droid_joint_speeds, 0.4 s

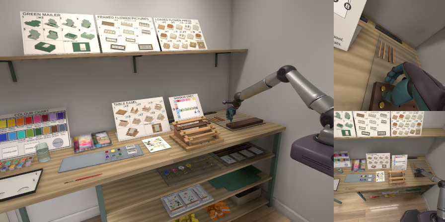R joints 12 59 20 65 -56 31 55, 764 -39 76, 0 0 -100, 94 -33 0, 24, tips 15 27 125, 24 66 125, 6 66 125, -10 40 66, -22 39 59. Torso joints 690. Base. Camera -350 997 580, 88 -38 -27, -40 -91 -4

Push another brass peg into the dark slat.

[-0.01, 0.01, -0.01, 0.00, -0.01, -0.01, 0.02, 0.75, 0.000, 0.000, 0.000, 0.000, 0.000, 0.000, 0.000, 0.000, 0.000, 0.000, 0.000, 0.000, 0.000, 0.000, 0.000, 0.000, 0.000, 0.000, 0.000]
